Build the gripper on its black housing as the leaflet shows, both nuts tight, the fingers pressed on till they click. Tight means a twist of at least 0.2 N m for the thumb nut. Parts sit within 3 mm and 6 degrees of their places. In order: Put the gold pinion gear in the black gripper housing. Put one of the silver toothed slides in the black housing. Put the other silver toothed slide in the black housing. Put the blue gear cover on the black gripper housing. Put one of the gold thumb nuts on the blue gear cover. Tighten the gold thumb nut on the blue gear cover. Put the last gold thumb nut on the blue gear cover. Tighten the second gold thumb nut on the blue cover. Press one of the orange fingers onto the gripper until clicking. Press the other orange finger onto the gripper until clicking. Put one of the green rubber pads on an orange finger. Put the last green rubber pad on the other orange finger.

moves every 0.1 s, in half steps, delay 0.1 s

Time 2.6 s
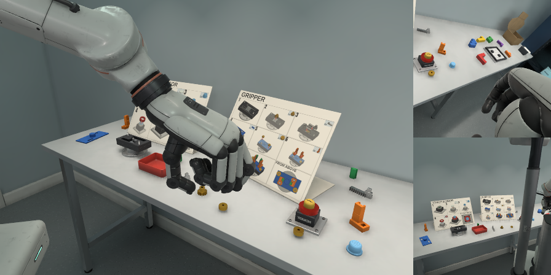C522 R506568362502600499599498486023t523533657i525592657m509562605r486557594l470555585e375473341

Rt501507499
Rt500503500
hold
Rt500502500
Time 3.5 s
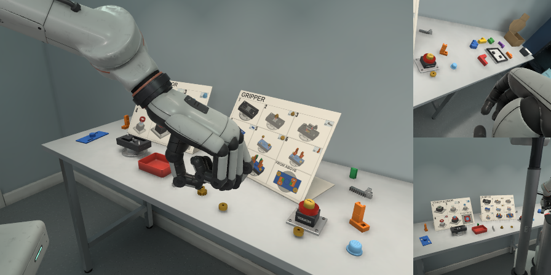C522 R507568365502600499599498489010t524544654i525588656m509562604r486557593l470555585e378473339

Ri500501501 B518482546
B521479555
B524476562
B527473568
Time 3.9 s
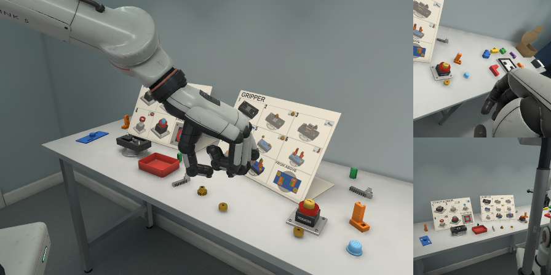C522 R512568378502600500600498504010t524544654i525590657m509562605r486557594l470555585e389473333

B529471573
B530471577
B531470579
B532470578
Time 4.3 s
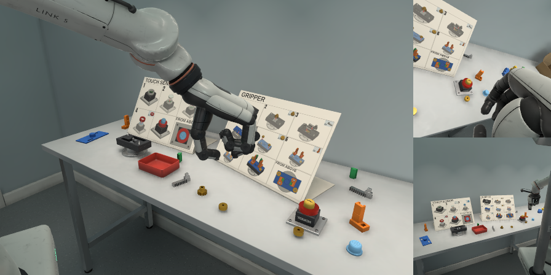C522 R516568400502600500596498526010t524544654i525590657m509562605r486557594l470555585e405473328

B532470579
B530471576
B528473572
B526475566
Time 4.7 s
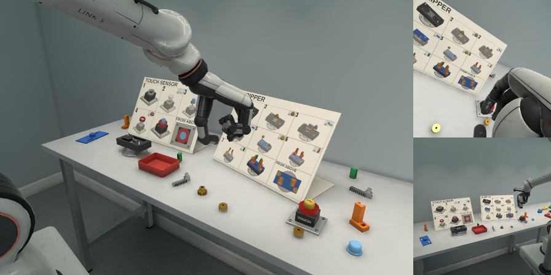C522 R514568423502600501588498548010t524544654i525590657m509562605r486557594l470555585e423473328

B523477558
B519480550
B515484541
B512488531
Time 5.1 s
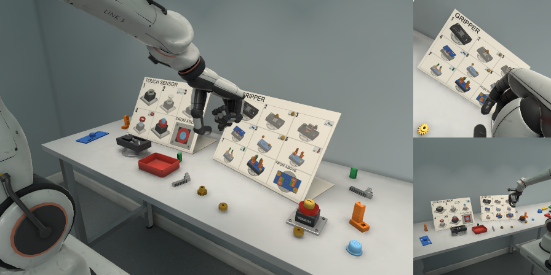C522 R509568439502600501578498562010t524544654i525590657m509562605r486557594l470555585e435473329

B508492520
B504496511
hold
hold
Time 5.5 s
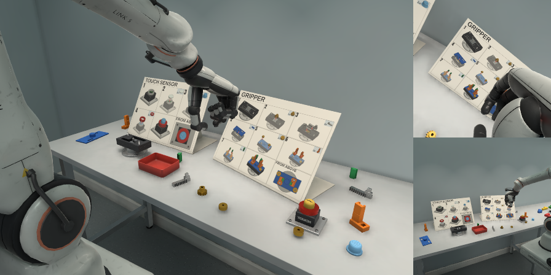C522 R507568444502600501575498566010t524544654i525590657m509562605r486557594l470555585e438473330

hold
hold
hold
R501508498e500510500
R501522498e500522500
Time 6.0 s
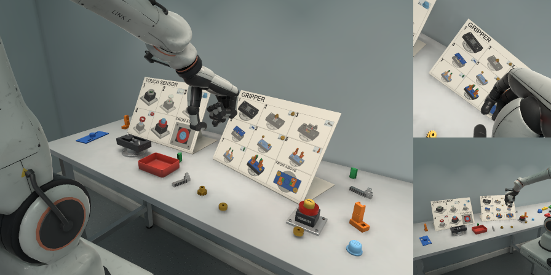C522 R507568444502600501575498566010t524544654i525590657m509562605r486557594l470555585e438473330

R498536499e500534500
R500544500e502540501
R500552500e502542504
R501546498e502542501
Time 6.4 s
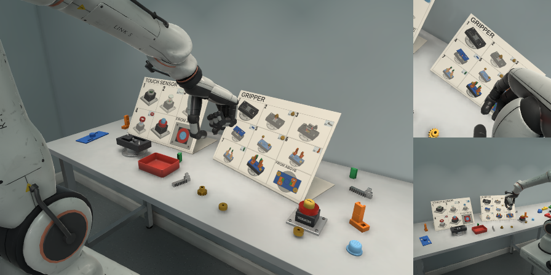C522 R507577444502600501575498566010t524544654i525590657m509562605r486557594l470555585e438482331

R501542498e500542500
R500538500e498542499
R498540499e500542500
R498538499e498540499
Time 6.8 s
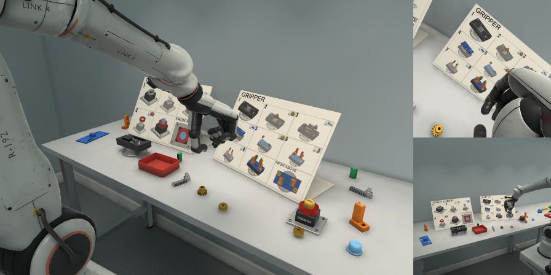C522 R507587444502600501575498566010t524544654i525590657m509562605r486557594l470555585e438491331

R501538498e500540500
R501540498e500542500
R501538498e500542500
R500538500e500542500
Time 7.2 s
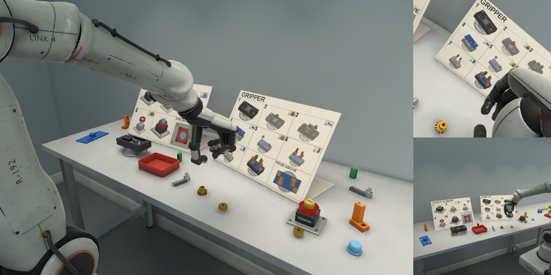C522 R507596444502600501575498566010t524544654i525590657m509562605r486557594l470555585e438500331

R500536500e498542499
R501530498e498542496
R501516498e498528496
hold
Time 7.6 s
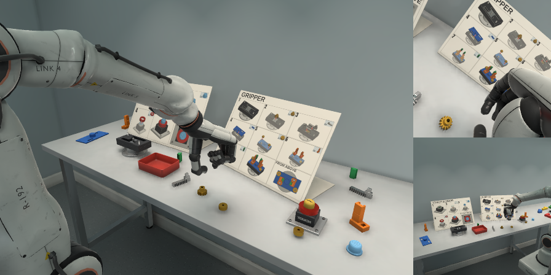C522 R507603444502600501575498566010t524544654i525590657m509562605r486557594l470555585e438508330

hold
hold
hold
hold
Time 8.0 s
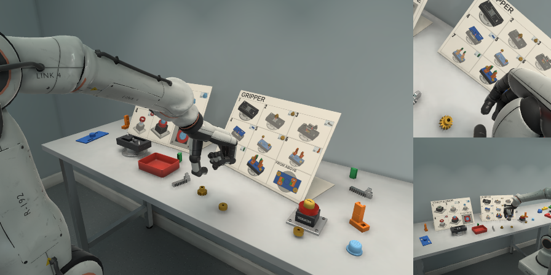C522 R507603444502600501575498566010t524544654i525590657m509562605r486557594l470555585e438508330

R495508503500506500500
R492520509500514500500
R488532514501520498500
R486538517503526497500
